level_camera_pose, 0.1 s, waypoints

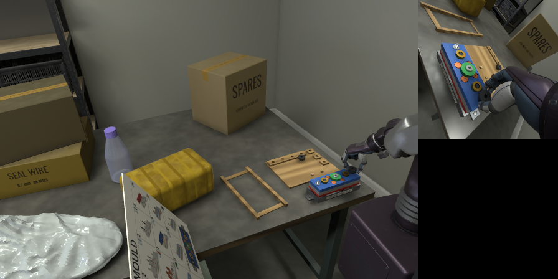R 458 665 843, 0 100 0, -75 0 66, 21, tips 12 19 104, 20 52 105, 5 53 105, -8 34 54, -18 33 49. Base. Camera 741, -4 52 85, 100 7 0
R615666461500600500425500566021t500500500i500500500m500500500r500500500l500500500 B500500500

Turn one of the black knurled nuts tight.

R615666461500600500439500579006t501517495i498492497m500491496r500500496l501500497
